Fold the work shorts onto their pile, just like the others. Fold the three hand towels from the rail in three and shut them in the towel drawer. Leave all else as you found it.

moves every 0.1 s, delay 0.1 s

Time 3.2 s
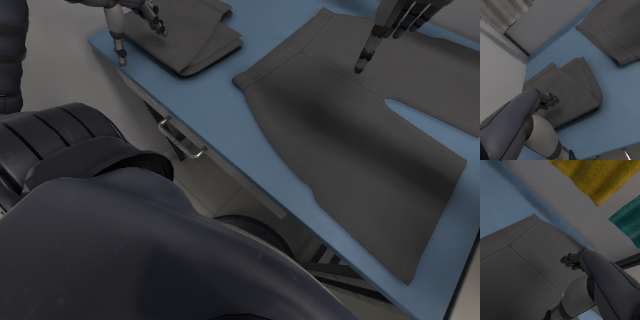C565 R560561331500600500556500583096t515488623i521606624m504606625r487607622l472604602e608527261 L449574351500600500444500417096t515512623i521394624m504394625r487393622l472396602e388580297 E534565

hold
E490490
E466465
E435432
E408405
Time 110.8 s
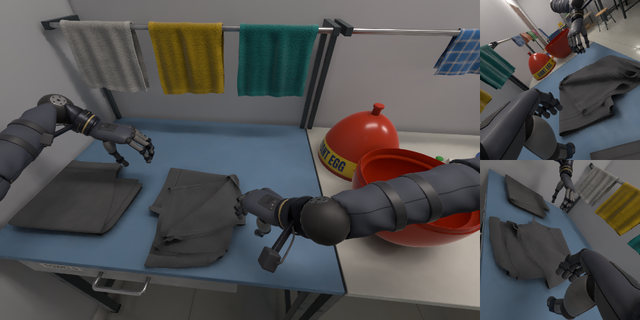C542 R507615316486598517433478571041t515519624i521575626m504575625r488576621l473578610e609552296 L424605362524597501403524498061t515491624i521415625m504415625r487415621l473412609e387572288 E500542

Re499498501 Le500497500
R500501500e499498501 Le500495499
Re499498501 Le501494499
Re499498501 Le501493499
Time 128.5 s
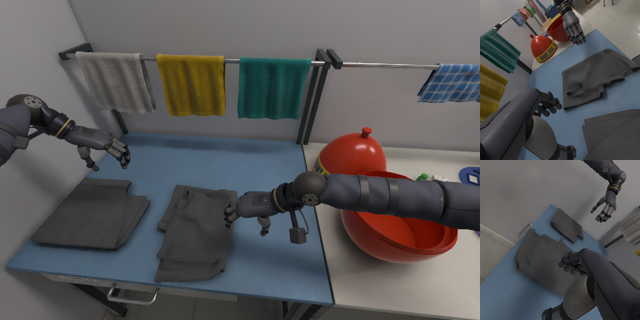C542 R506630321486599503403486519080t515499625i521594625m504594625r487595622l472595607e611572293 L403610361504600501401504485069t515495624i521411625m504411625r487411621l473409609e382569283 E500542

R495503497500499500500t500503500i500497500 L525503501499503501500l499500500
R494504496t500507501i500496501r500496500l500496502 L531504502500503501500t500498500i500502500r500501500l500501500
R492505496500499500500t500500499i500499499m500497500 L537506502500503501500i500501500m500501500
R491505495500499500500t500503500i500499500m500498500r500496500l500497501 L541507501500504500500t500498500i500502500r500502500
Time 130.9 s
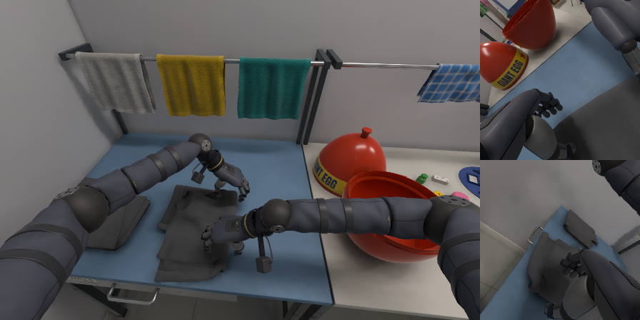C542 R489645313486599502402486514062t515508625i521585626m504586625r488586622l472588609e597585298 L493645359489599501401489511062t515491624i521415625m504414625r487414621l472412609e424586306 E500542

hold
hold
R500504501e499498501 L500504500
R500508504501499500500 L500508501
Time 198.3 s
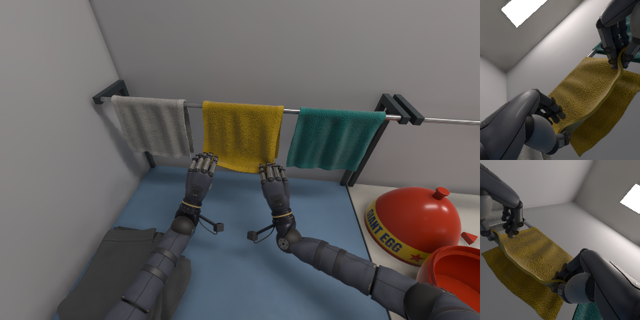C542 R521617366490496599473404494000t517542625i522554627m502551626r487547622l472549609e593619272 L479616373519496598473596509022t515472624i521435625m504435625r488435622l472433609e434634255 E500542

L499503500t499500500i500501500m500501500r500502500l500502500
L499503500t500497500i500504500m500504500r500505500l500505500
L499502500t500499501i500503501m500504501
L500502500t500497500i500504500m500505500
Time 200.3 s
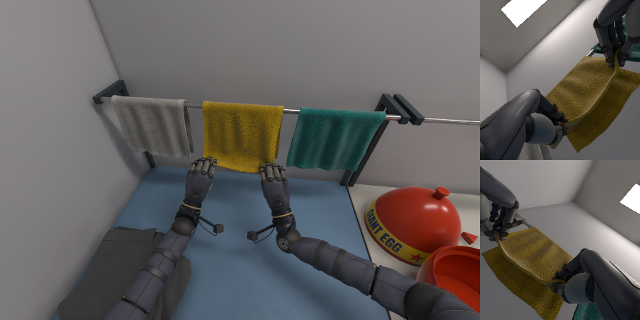C542 R521617366490496599473404494000t517542625i522554627m502551626r487547622l472549609e593619272 L479618373519496598473596509000t516462626i521448626m503450625r488453622l472451610e434634255 E500542

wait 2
Lm502510495
R500496499 L499496498
R500486496500501500500 L498486492
R500474494500503500500 L498475487
R499465493500503500500 L498466485
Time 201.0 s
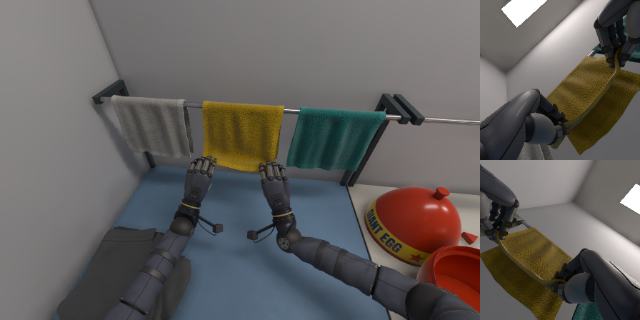C542 R521614365491496599473404494000t517542625i522554627m502551626r487547622l472549609e594618271 L478615371519497598473596509000t516462626i522448626m504450625r488453622l472451610e434635253 E500542

R499460495500503500500 L497461487
R500459497499502500500 L498459493
R500459499 L500459498499500500500
R500458500499500500500 L500457500498500500500
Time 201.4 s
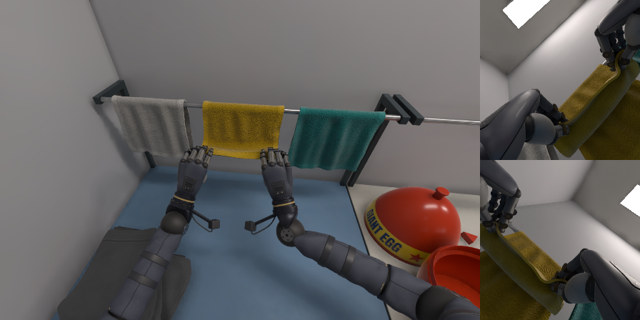C542 R521600363495497600472404496000t517542625i522554627m502550626r487547622l472549609e597617270 L478601367519497598473596509000t516462626i522448626m504450625r488453622l472451610e431635249 E500542

R500460500498500500500 L500459500498500500500
R500466500 L500464499
R500476500 L500474499499500500500
R500488500 L500487500
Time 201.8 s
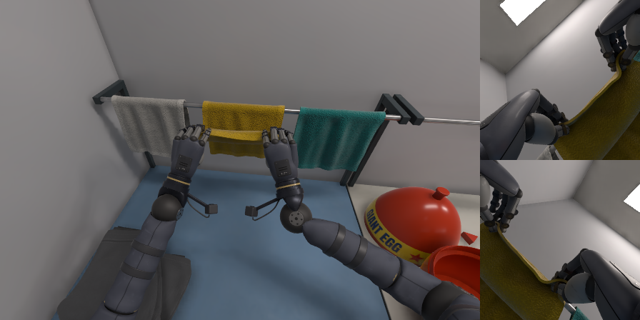C542 R521581363495500600472404498000t517542625i522554627m502550626r487547622l472549609e598615272 L478581366519499598473596506000t516462626i522448626m504450625r488453622l472451610e432634253 E500542

R500497500
hold
hold
hold
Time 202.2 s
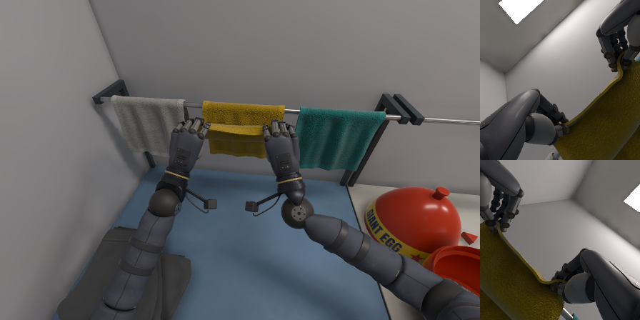C542 R521578363495499600472404498000t517542625i522554627m502550626r487547622l472549609e598615273 L478578366519500598473596505000t516462626i522448626m504450625r488453622l472451610e432634254 E500542

hold
B495500500
B485500500
B471500500
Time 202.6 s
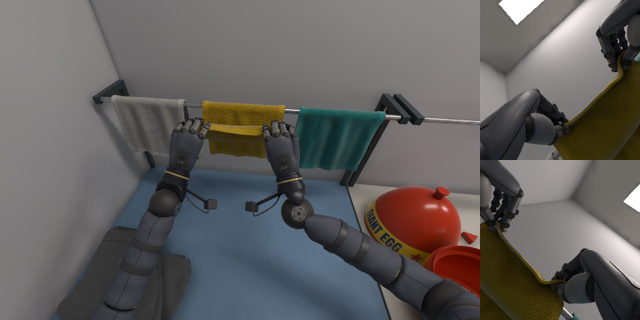C542 R521578363495500600472404498000t517542625i522554627m502550626r487547622l472549609e598615272 L478578366519500598473596505000t516462626i522448626m504450625r488453622l472451610e432634254 E500542

B459500500
B449500501
B443500501
B440500501
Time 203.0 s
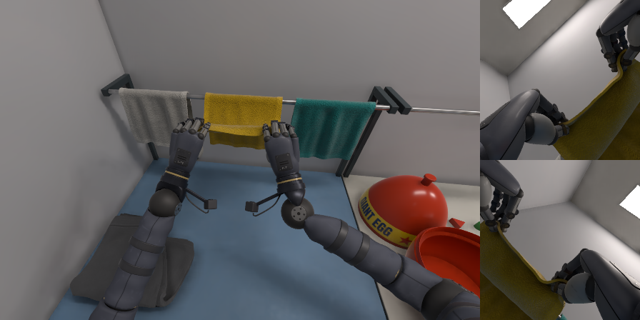C542 R521578363495499600472404498000t517542625i522554627m502550626r487547622l472549609e598615273 L478578366519500598473596505000t516462626i522448626m504450625r488453622l472451610e432634254 E500542

B441500500
B445500500
B453500500
B463500500
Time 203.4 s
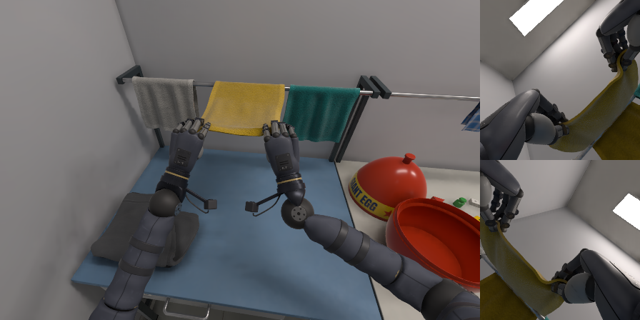C542 R521578363495499600472404498000t517542625i522554627m502550626r487547622l472549609e598615273 L478578366519500598473596505000t516462626i522448626m504450625r488453622l472451610e432634255 E500542

B475500500
R500502504499500500500 B488500500
hold
hold
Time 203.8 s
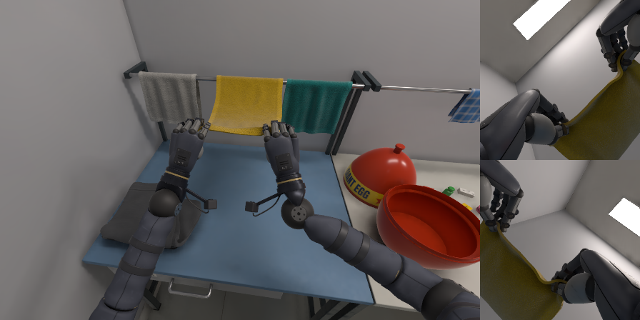C542 R521577363495499600472404498000t517542625i522554627m502550626r487547622l472549609e598615274 L478578366519500598473596506000t516462626i522448626m504450625r488453622l472451610e432634256 E500542

hold
hold
hold
hold
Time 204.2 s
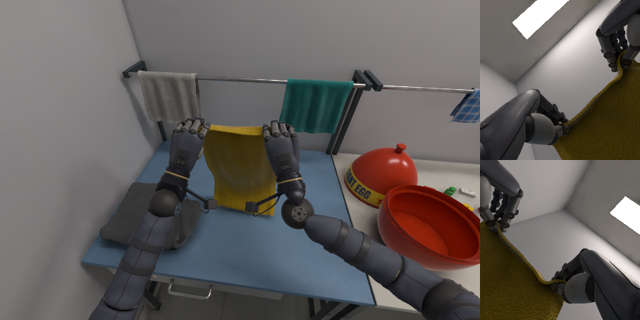C542 R521578363495500600472404499000t517542625i522554627m502550626r487547622l472549609e598615273 L478578366519500598473596505000t516462626i522448626m504450625r488453622l472451610e432634254 E500542

hold
hold
hold
hold
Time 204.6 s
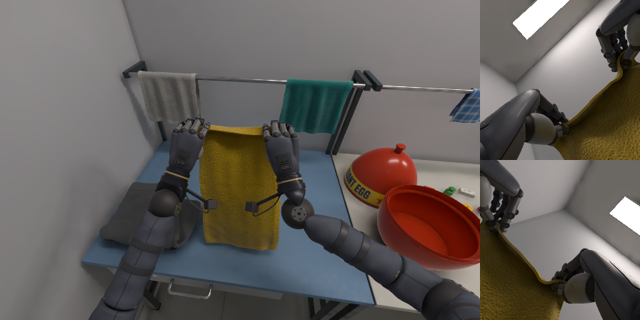C542 R521578363495500600472404499000t517542625i522554627m502550626r487547622l472549609e598615273 L478578366519500598473596505000t516462626i522448626m504450625r488453622l472451610e432634254 E500542

hold
hold
hold
hold
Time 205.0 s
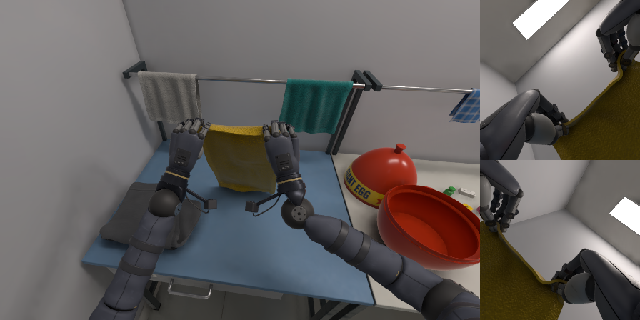C542 R521578363495500600472404499000t517542625i522554627m502550626r487547622l472549609e598615273 L478578366519500598473596505000t516462626i522448626m504450625r488453622l472451610e432634254 E500542

hold
hold
hold
hold
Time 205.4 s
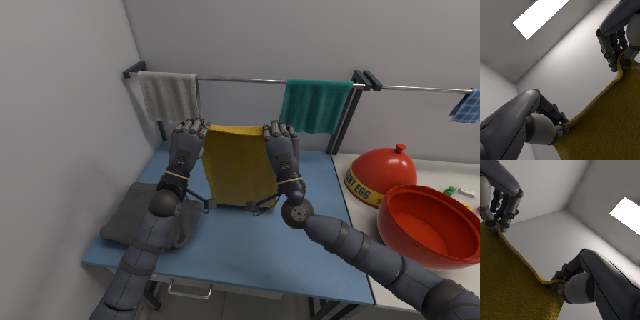C542 R521578363495500600472404498000t517542625i522554627m502550626r487547622l472549609e598615273 L478578366519500598473596505000t516462626i522448626m504450625r488453622l472451610e432634254 E500542

hold
hold
hold
hold
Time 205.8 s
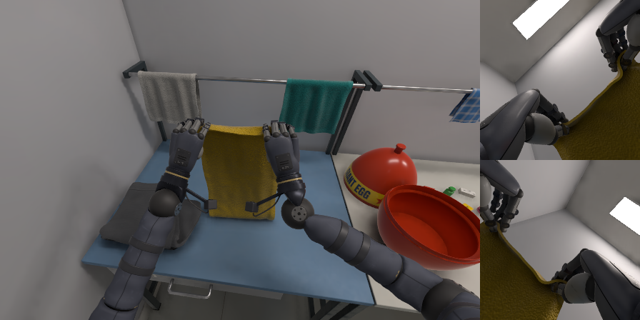C542 R521578363495500600472404499000t517542625i522554627m502550626r487547622l472549609e598615273 L478578366519500598473596505000t516462626i522448626m504450625r488453622l472451610e432634254 E500542

hold
hold
hold
hold
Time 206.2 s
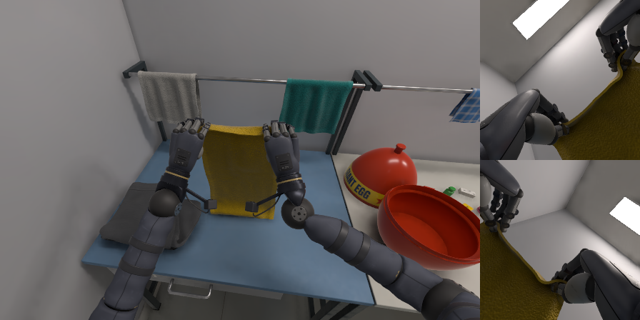C542 R521578363495500600472404499000t517542625i522554627m502550626r487547622l472549609e598615273 L478578366519500598473596505000t516462626i522448626m504450625r488453622l472451610e432634254 E500542

hold
hold
hold
hold
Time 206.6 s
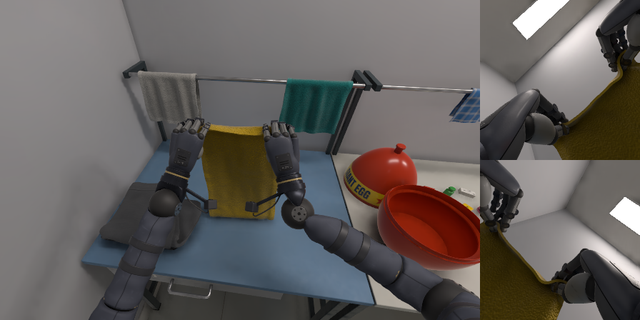C542 R521578363495500600472404499000t517542625i522554627m502550626r487547622l472549609e598615273 L478578366519500598473596505000t516462626i522448626m504450625r488453622l472451610e432634254 E500542

hold
hold
hold
hold
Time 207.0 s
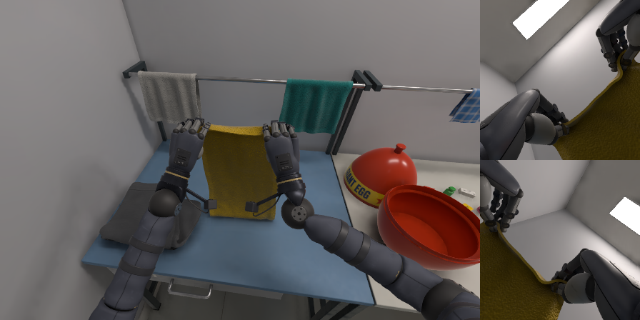C542 R521578363495500600472404499000t517542625i522554627m502550626r487547622l472549609e598615273 L478578366519500598473596505000t516462626i522448626m504450625r488453622l472451610e432634254 E500542

hold
hold
hold
hold
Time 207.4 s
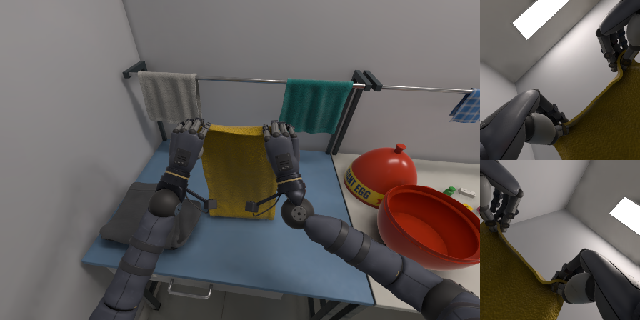C542 R521578363495500600472404499000t517542625i522554627m502550626r487547622l472549609e598615273 L478578366519500598473596505000t516462626i522448626m504450625r488453622l472451610e432634254 E500542

hold
hold
hold
hold
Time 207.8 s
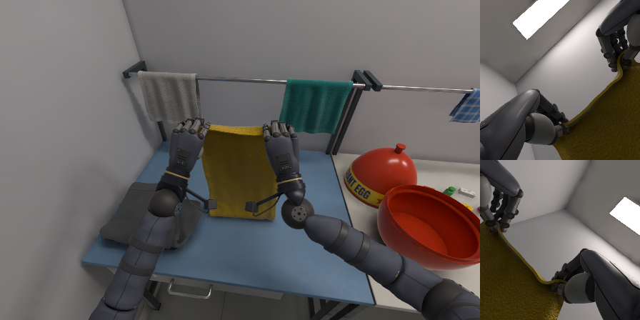C542 R521578363495500600472404499000t517542625i522554627m502550626r487547622l472549609e598615273 L478578366519500598473596505000t516462626i522448626m504450625r488453622l472451610e432634254 E500542

hold
hold
hold
hold
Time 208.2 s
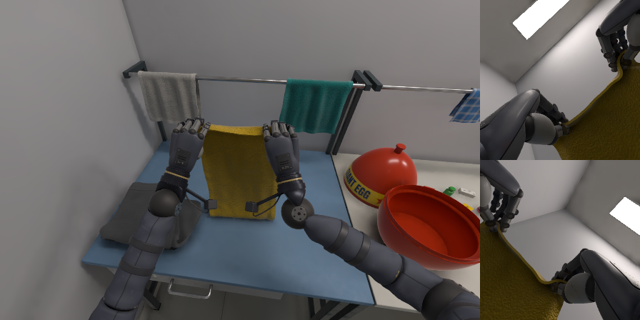C542 R521578363495500600472404499000t517542625i522554627m502550626r487547622l472549609e598615273 L478578366519500598473596505000t516462626i522448626m504450625r488453622l472451610e432634254 E500542

hold
hold
hold
hold
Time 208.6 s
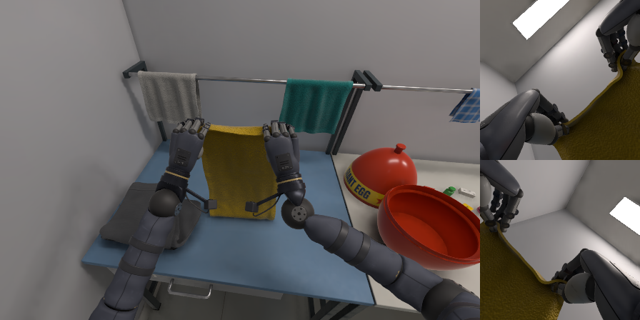C542 R521578363495500600472404499000t517542625i522554627m502550626r487547622l472549609e598615273 L478578366519500598473596505000t516462626i522448626m504450625r488453622l472451610e432634254 E500542

hold
hold
hold
L500499500
R500495500e500495500 L500495500e500495500
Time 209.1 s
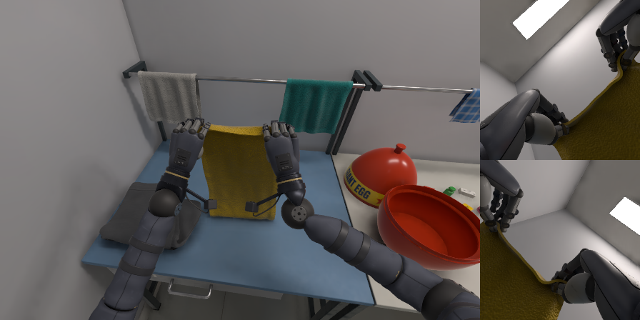C542 R521578363495500600472404499000t517542625i522554627m502550626r487547622l472549609e598615273 L478578366519500598473596505000t516462626i522448626m504450625r488453622l472451610e432634254 E500542

R500487500e500488500 L500487500e500488500
R500480499e500482500 L500480499e500482500
R500477499e500479501 L500477499e500480501
R500476499e500479501 L500476499e500479501
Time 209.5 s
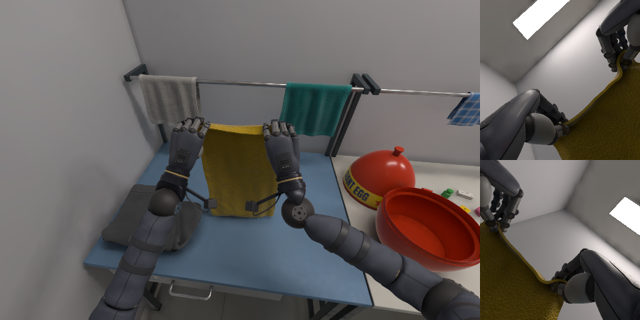C542 R521577363495500600472404499000t517542625i522554627m502550626r487547622l472549609e598615273 L478577366519500598473596505000t516462626i522448626m504450625r488453622l472451610e432634255 E500542

R500480500e500480500 L500480500e500480500
R500488500e500483498 L500488500e500482497
L500496500
hold
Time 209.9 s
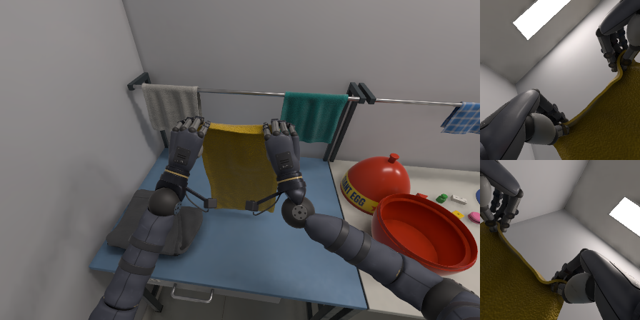C542 R521577363495500600472404499000t517542625i522554627m502550626r487547622l472549609e598615273 L478578366519500598473596505000t516462626i522448626m504450625r488453622l472451610e432634255 E500542

hold
hold
hold
hold
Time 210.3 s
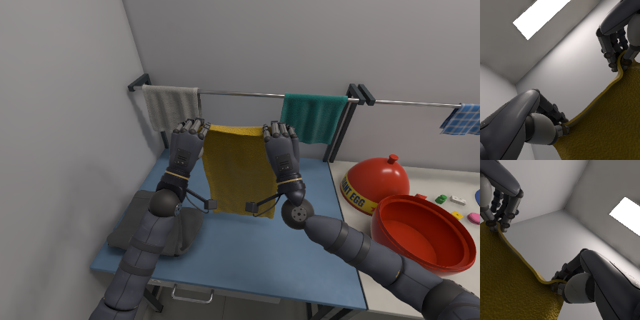C542 R521578363495500600472404499000t517542625i522554627m502550626r487547622l472549609e598615273 L478578366519500598473596505000t516462626i522448626m504450625r488453622l472451610e432634254 E500542

hold
hold
R502499505499500500500 L502500505499500500500
R504499509497500500500 L504500510498501501500
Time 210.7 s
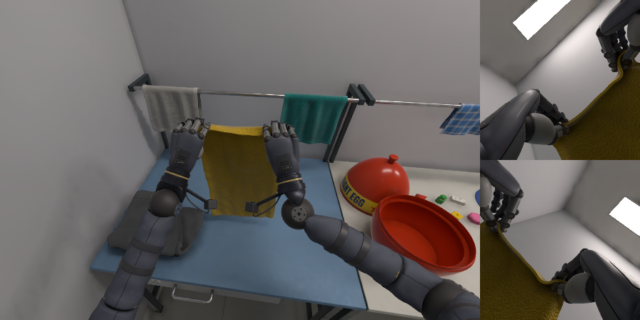C542 R521578363495500600472404498000t517542625i522554627m502550626r487547622l472549609e598615273 L478578366519500598473596505000t516462626i522448626m504450625r488453622l472451610e432634254 E500542

R506500512496501500500 L506499513497501501500
R507501513496501500500 L507499515496501501500
R508501513496501500500 L508500516495501501500
R509501513495501500500 L509499516495502501500
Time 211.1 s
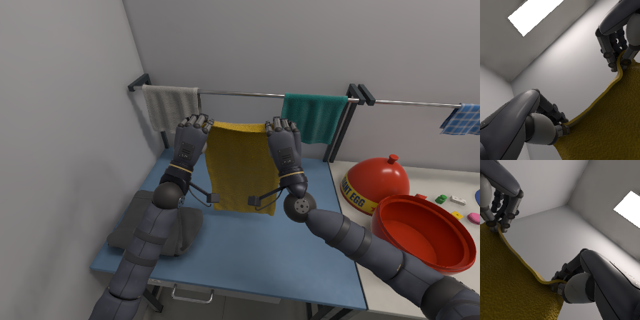C542 R523578368496505600472404504000t517542625i522554627m502550626r487547622l472549609e598614274 L480578372521505598472596502000t516462626i522448626m504450625r488453622l472451610e433632260 E500542

R509501513494501500500 L509499515494502501500
R509502513493501500500 L508500515493502502500
R508503512493501500500 L508500514493502502500
R507504511492501500500 L508500513493502502500
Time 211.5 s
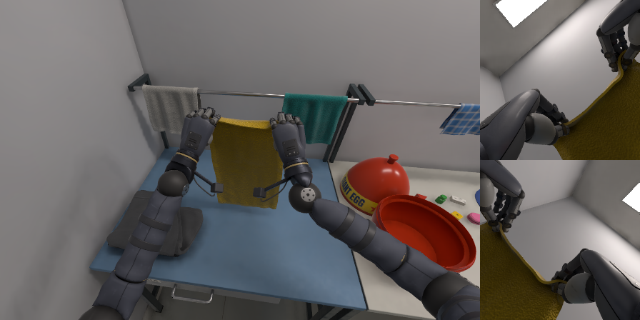C542 R527579374497514599472405513000t517543625i522554627m502550626r487547622l472549609e599612276 L484578379523514596470595494000t516462626i522448626m504450625r488453622l472451610e433629267 E500542

R507505508491502500500 L507501511492502502500
R506505505491502499500 L505501508492502502500
R503505502492501499500e506491505 L503502504492502502500
R500506499493501500500e505493504 L501503500492502502500
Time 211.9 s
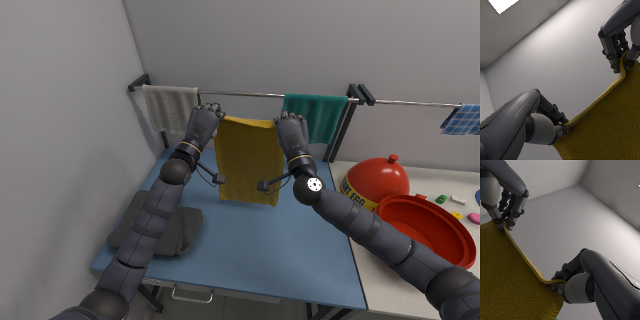C542 R530582377500526596472407525000t517543625i522554627m502550626r487547622l472549609e601609277 L487579384526526593467593484000t516462626i522448626m504450625r488453622l472451610e433626273 E500542

R499508492493501500500 L499506493493501502500
R498510485493500500500 L498508486494500502500i497522490
R497512479494500500500 L497510480494500501500
R496512476494500500500 L497512476494500501500t504460479
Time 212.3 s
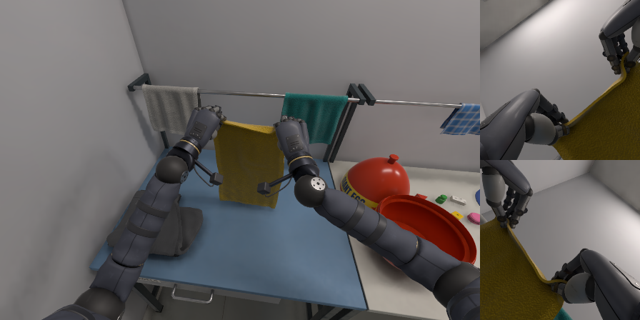C542 R530586374500537593472411535000t517543624i522554627m502550625r487547622l472549609e603607277 L487582381526536589464589474000t516462626i522449626m504450625r488453622l472451610e431626272 E500542

R496513475494500500500 L496515475494500502500t504459479
R496514476494500500500 L496516475494500502500
R497515478494500500500e504502492 L496515478495500502500
R497514481495500500500e504502493 L497514481495500502500
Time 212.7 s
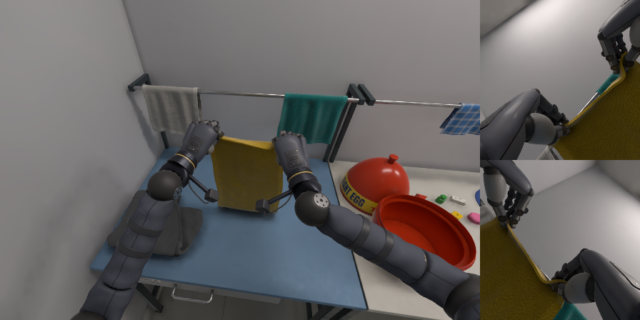C542 R528591365500544590472414542000t517543624i522554627m502550625r487547622l472549609e605609273 L486588372525544586462586467000t516462626i522449626m504451625r488453622l472451610e429630263 E500542

R498514483495500500500e502504492 L498514482495500501500
R498515483495500500500e501504492 L498515483495500501500
R497516483495501500500e501504492 L498516483495500502500
R497515483495500500500e500505491 L497516483495500502500
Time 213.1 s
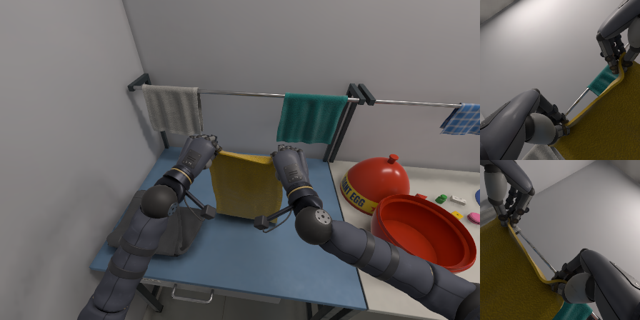C542 R527599355500552586472418550000t517543624i522554627m502550625r487547622l472549609e607611269 L484596362524552582460582460000t516463626i522449626m504451625r488453622l472451610e427633255 E500542

R497516484495500500500e501505491 L497516484495500501500
R498517484495500500500 L498516484495500501500
R498517484495500500500 L498517484495500502500
R498516484495500500500 L498517484496500502500
